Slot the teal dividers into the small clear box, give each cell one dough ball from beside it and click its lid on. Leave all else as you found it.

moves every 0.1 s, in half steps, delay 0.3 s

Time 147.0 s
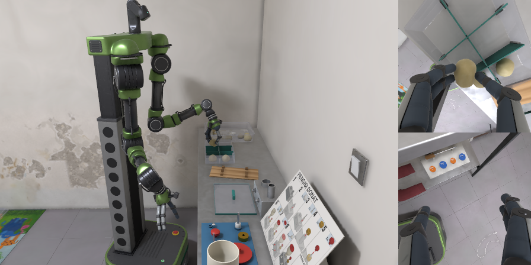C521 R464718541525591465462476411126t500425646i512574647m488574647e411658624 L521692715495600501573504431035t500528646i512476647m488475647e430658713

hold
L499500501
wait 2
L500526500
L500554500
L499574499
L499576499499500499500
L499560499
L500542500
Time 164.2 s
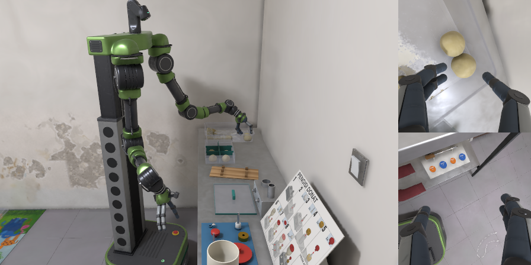C521 R464718541524591465462476411126t500425646i512574647m488574647e411658624 L584702778534594499579471446066t500542646i512460647m488460646e480648740

L507534501t500496500i500503500m500503500
L511542500t500498500i500501500m500501500
L511538500t500497500i500503500m500503500
L507528499t500500499i500501500m500500501
L504520499t500501500i500499500m500499500
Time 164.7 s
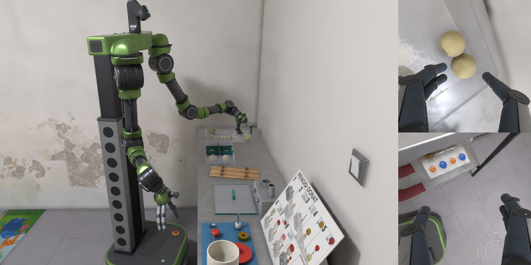C521 R464718541525591465462476411126t500425646i512574647m488574647e411658624 L585705778534594499579471446063t500541646i512461647m488461647e482647741

L503510500t500502500i500499500m500499500
L503506500
hold
Lt500503501
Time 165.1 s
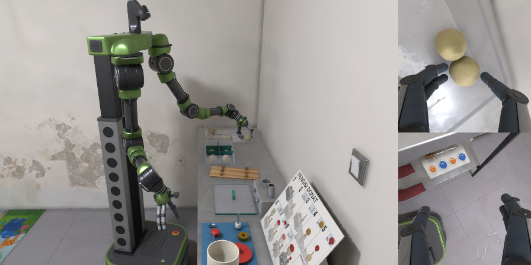C521 R464718541525591465462476411126t500425646i512574647m488574647e411658624 L587710778534594499579471445060t500538645i512461647m488461647e483646742

hold
hold
Lt500497500i500504500m500504500
Lt500495500i500510500m500505500
Li500505500
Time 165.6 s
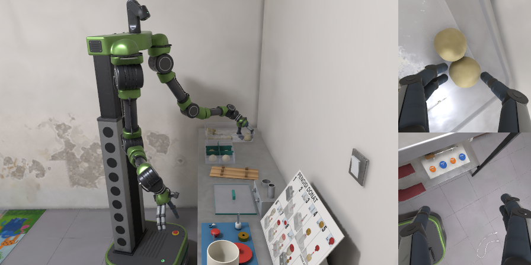C521 R464718541525591465462476411126t500425646i512574647m488574647e411658624 L587710778534594499578471445060t500539646i512461647m488462646e484646742

Lt500495500i500505500m500505500
Lt500495500i500505500m500505501
Lt500495500
Lt500496499i500503499m500502500
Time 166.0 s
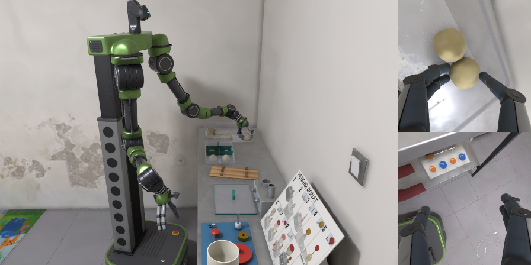C521 R465718541524591465462476411126t500425646i512574647m488574647e411658624 L587711778534594499579471445050t500534646i512467647m488467646e484646742

Lt500492498i500506499m500505499
L499498499t500489497i500508498m500507498
L499488499
L499474499i500508499m500506499
L499452499t500494499
L497436500t500496499i500505499
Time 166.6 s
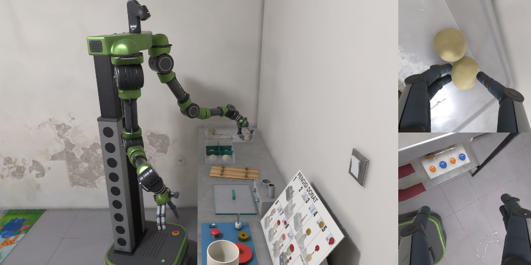C521 R464718541524591465462476411126t500425646i512574647m488574647e411658624 L587711778534594499579471446041t500528644i512470646m488471646e484646742

L497434500t500497500m500503499
L497444500t500498501i500503500m500502500
L497460500t500499501i500502500m500501500
L499474499
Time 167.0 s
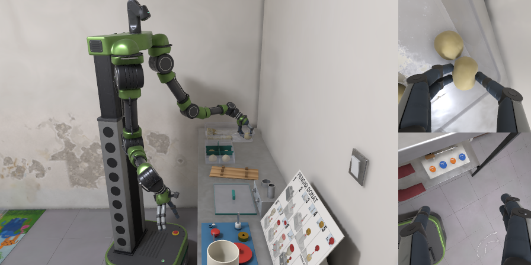C521 R465718541524591465462476411126t500425646i512574647m488574647e411658624 L587704778534594499579471446037t500527644i512472646m488472646e482647741

L499484499
L499488499t500498500i500502500
Lm500501500
hold
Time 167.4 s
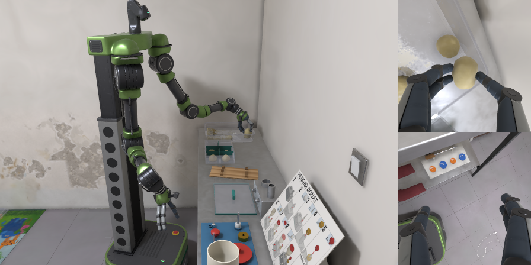C521 R464718541524591465462476411126t500425646i512574647m488574647e411658624 L587697778534594499579471446040t500529646i512472647m488472646e482647741

Lt500498499
hold
hold
L489472494
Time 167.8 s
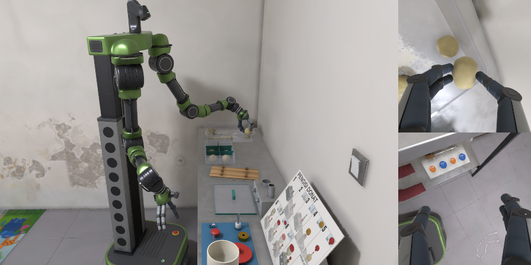C521 R464718541524591465462476411126t500425646i512574647m488574647e411658624 L587696778534594499579471446040t500529646i512471647m488471647e482647741

L476450484
L448434468504502501500t500499500
L421440449507504504500
L397456434511504508500
L385472428513504510500
L381486424513506513500
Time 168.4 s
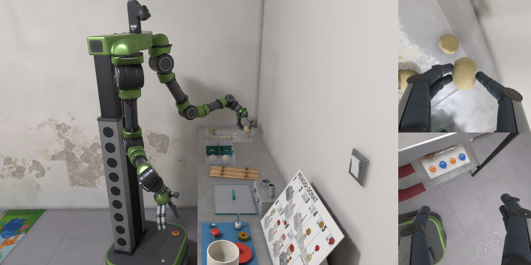C521 R465718541524591465462476411126t500425646i512574647m488574647e411658624 L583689775534594500578472445041t500529646i512472647m488471647e476651737

L381492424510506516500
L383498425506508520500
L383500425503508523500
L383504425499510527500
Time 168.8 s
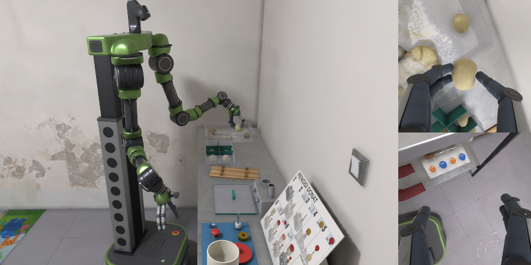C521 R464718541524591465462476411126t500425646i512574647m488574647e411658624 L564685763529596506578480441041t500529646i512472647m488471647e461657726

L383506425496510530500
L383508428493510533500
L387510429492510531500
L404518441492510528500
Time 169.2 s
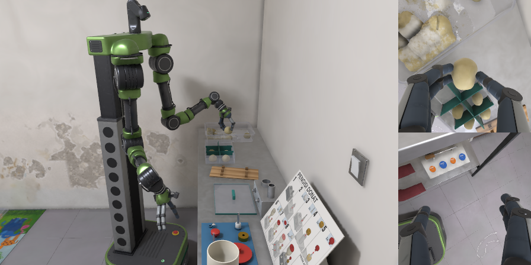C521 R464718541524591465462476411126t500425646i512574647m488574647e411658624 L544685751516598507577491437041t500529646i512472647m488471647e449659718

L425524453493508521500
L452528472494506514500
L475526486
L490520496
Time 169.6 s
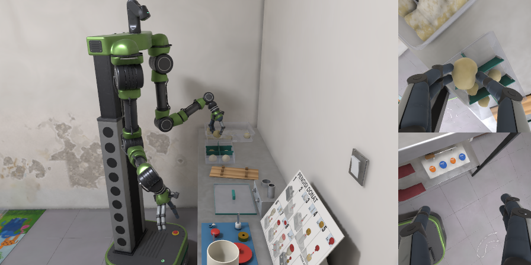C521 R464718541524591465462476411126t500425646i512574647m488574647e411658624 L526687740500600502574501433041t500529646i512472647m488471647e439659713

L497514500
L500506500
hold
hold
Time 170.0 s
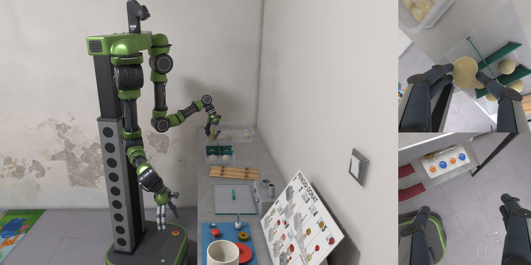C521 R464718541525591465462476411126t500425646i512574647m488574647e411658624 L521691737495600500573504431041t500529646i512472647m488471647e437659712

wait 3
L499500501
hold
hold
L499498501
hold
hold
L499524499
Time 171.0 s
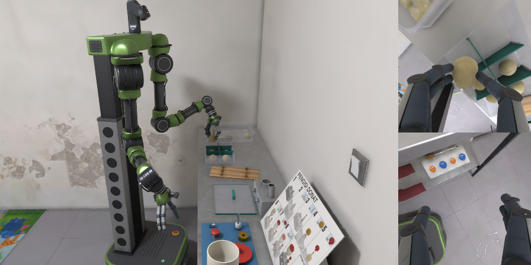C521 R464718541525591465462476411126t500425646i512574647m488574647e411658624 L522692737495600500573504432040t500529646i512472647m488472647e437659712

L500550497
L500572497
L499572499
L497556500
L497538500
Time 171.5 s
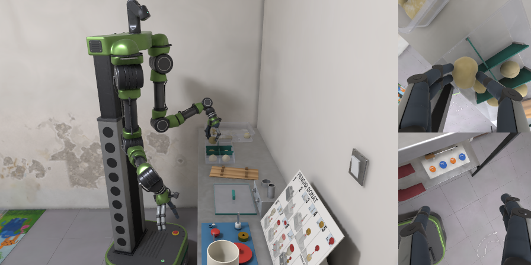C521 R464718541525591465462476411126t500425646i512574647m488574647e411658624 L522699737495600500573504431040t500529646i512472647m488472647e436659712

L499522501
L500512500
hold
hold
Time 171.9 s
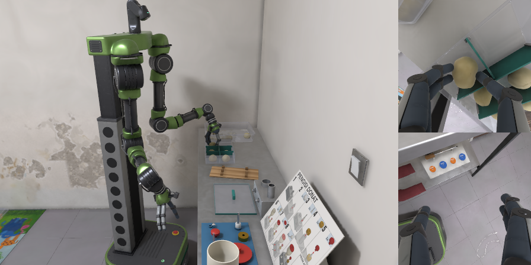C521 R464718541525591465462476411126t500425646i512574647m488574647e411658624 L522707737495600500573504431040t500529646i512472647m488472647e435659711

hold
L497492500i500501500
L497484500t500501500i500499500m500499500
L497470500t500505500i500494500m500495500
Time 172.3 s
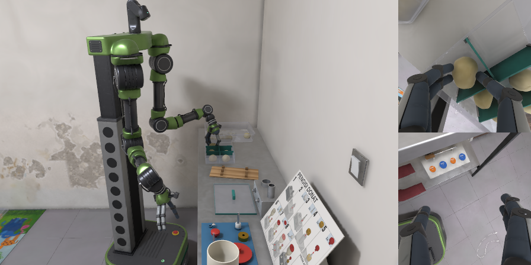C521 R464718541525591465462476411126t500425646i512574647m488574647e411658624 L522708737495600500573504431040t500529646i512472647m488472647e435659711

L499458501t500508500i500492500m500492500
L499442501t500507500i500493500m500493500
L501432504
L517426517503502494500
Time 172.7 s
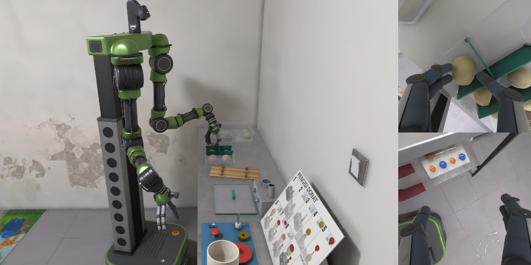C521 R464718541525591465462476411126t500425646i512574647m488574647e411658624 L522704737495600500573504431049t500534646i512467647m488468647e435659711

L540430537504506487500
L568448559507510479500m500499500
L588470576510514473500
L599486588513516470500
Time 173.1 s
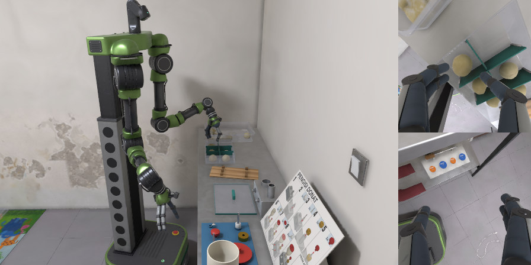C521 R464718541525591465462476411126t500425646i512574647m488574647e411658624 L524692739498600502572502431057t500538646i512464647m488464647e439659713

L603494592514516469500
L605498593516516470500
L603500592517518475500
L603502592518518479500
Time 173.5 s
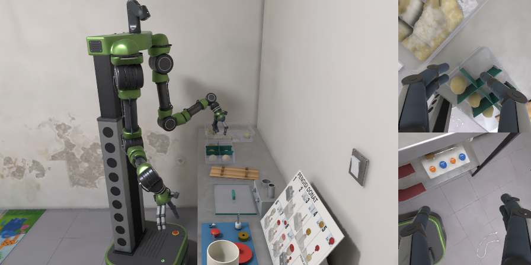C521 R464718541525591465462476411126t500425646i512574647m488574647e411658624 L541689753514599507566496425057t500538646i512464647m488463647e450659719

L605504590520520480500
L605508590521520482500
L603512589521518484500
L598524583520516489500
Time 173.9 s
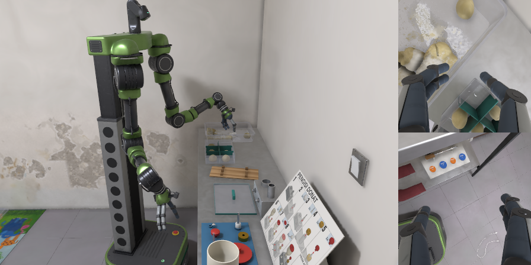C521 R464718541525591465462476411126t500425646i512574647m488574647e411658624 L559689768528595514557495418057t500538646i512464647m488463647e463656728

L589538572517514491500
L572550555513510493500
L554556540
L531548523
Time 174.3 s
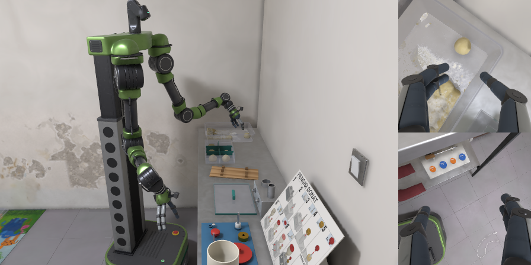C521 R464718541525591465462476411126t500425646i512574647m488574647e411658624 L576693783537591521548501412057t500538646i512464647m488463647e476650738

L517534511
L507520504501500499500
L504510501
hold
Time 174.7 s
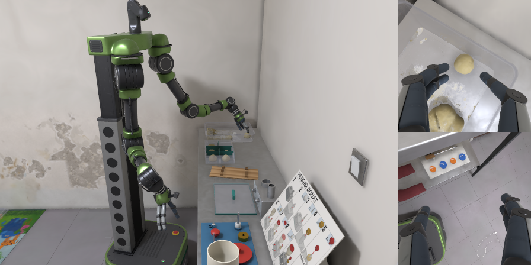C521 R465718541524591465462476411126t500425646i512574647m488574647e411658624 L584701789539589523546503411057t500538646i512464647m488463647e483646743

hold
hold
hold
hold
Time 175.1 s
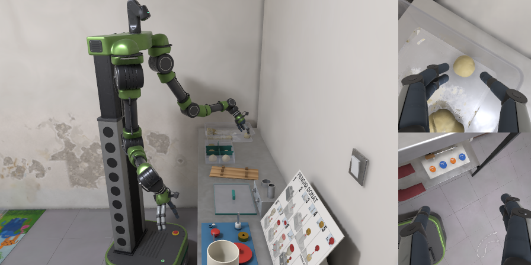C521 R464718541524591465462476411126t500425646i512574647m488574647e411658624 L585703789539589523546503411057t500538646i512464647m488463647e484645743

hold
hold
L497498497
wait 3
L504514504
L510530507
L516538510
L514536508
L511526506
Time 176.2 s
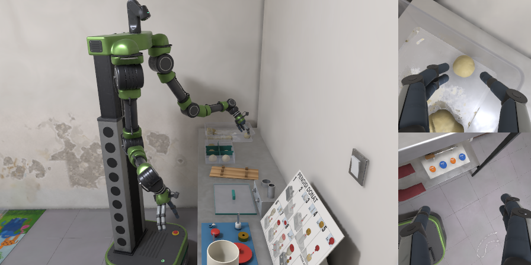C521 R464718541525591465462476411126t500425646i512574647m488574647e411658624 L586705789539589523546503411057t500538646i512464647m488463647e485645744

L507518504
hold
L501504501
L500500500
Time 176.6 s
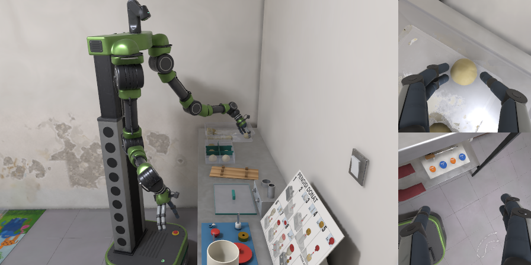C521 R465718541524591465462476411126t500425646i512574647m488574647e411658624 L588711791539589523546503411057t500538646i512464647m488463647e488642746

hold
hold
hold
Lt500492500i500506500m500508500
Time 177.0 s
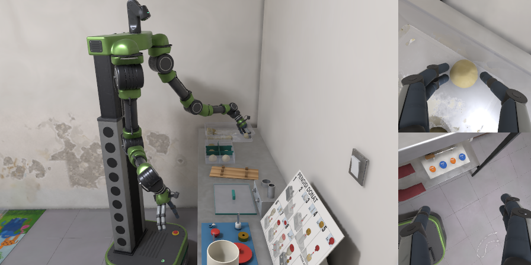C521 R464718541524591465462476411126t500425646i512574647m488574647e411658624 L588712791539589523546503411057t500538646i512464647m488463647e489641746

Lt500490500m500511500
Lt500495500m500505500
Lt500495500i500506500m500505500
Lt500497499i500503499m500502499
Lt500493498i500505499m500505499
Lt500490497i500507498m500508498
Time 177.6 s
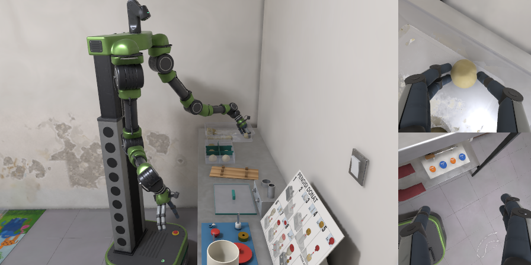C521 R464718541524591465462476411126t500425646i512574647m488574647e411658624 L588712791539589523546503411043t500530646i512470647m488470647e489641746

hold
L499492499t500492499i500506499m500507499
L499480499i500505499m500507499
L499462499m500506499
L497444500t500496499
